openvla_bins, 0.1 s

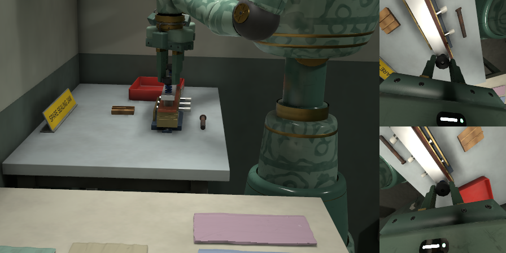R -48 -164 1603, -4 96 28, -93 -14 35, 32. L -51 -117 1419, -3 96 28, 78 19 -59, 33. Base. Camera 1202, 3 -96 -27

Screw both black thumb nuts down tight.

128 128 128 127 172 140 50 128 128 128 127 171 141 39 128 128 128
